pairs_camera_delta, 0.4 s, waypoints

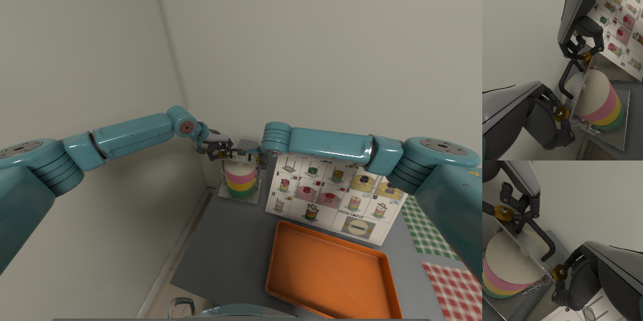R 80 7 602, 0 69 72, 10 -72 69, 9, tips 14 29 107, 18 62 107, 7 45 63. L -77 -16 624, 0 69 72, -73 49 -47, 12, tips 16 -28 106, 17 -66 108, 6 -45 63. Base. Head 0 46. Camera 628, 0 -69 -72

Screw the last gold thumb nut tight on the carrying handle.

R: position x=-2 y=-1 z=+0 rotation rx=+0.0 ry=+1.8 rz=+1.7 grip=-9 thumb thumb_x=+6 thumb_y=+14 thumb_z=-7 index index_x=+3 index_y=-14 index_z=-7 middle middle_x=+0 middle_y=+0 middle_z=+0 | L: position x=+2 y=+1 z=-1 rotation rx=+0.0 ry=+0.3 rz=+0.4 grip=-12 thumb thumb_x=-1 thumb_y=-8 thumb_z=-4 index index_x=+2 index_y=+12 index_z=-6 middle middle_x=+0 middle_y=+0 middle_z=+0 | base forward=+0 left=+0 turn_left=+0.0 | head pan=+0.1 tilt=+0.0
